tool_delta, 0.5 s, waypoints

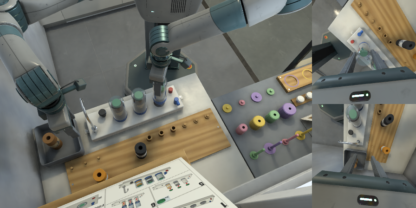R -261 723 263, 0 100 0, 37 0 -93, 55. L 25 793 454, 0 100 0, -23 0 -97, 57. Base. Camera 964, 1 90 43, 100 -1 0

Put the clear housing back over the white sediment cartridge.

R500500500500500500500 L500499520499499500489 B500500500
